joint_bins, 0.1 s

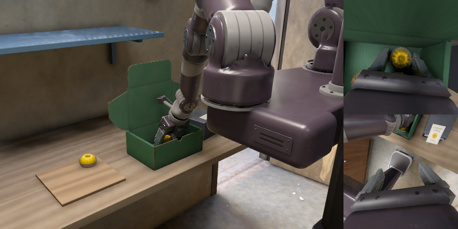R joints 8 4 11 135 34 33 109, 322 -158 324, 6 30 -95, 56 -80 -22, 94. L joints -30 56 66 28 94 -13 108, 532 -27 21, 52 -4 -85, -7 -100 0, 64. Torso joints 830. Base. Camera -308 658 538, 71 -60 -36, -64 -76 0

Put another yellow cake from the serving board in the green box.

128 128 128 128 128 128 128 255 128 122 131 131 128 128 128 174 128 128 128 128
